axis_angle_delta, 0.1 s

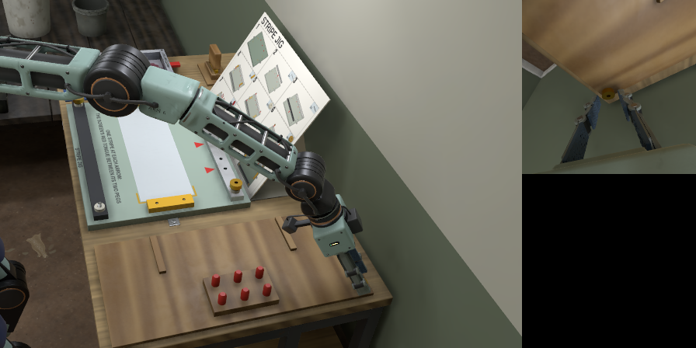R 787 -350 43, 50 -18 -85, 33 95 -1, 42. Base. Camera 241 -1023 943, 32 71 -63, 94 -32 12

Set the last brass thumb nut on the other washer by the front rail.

position: 0.0 0.0 -0.4
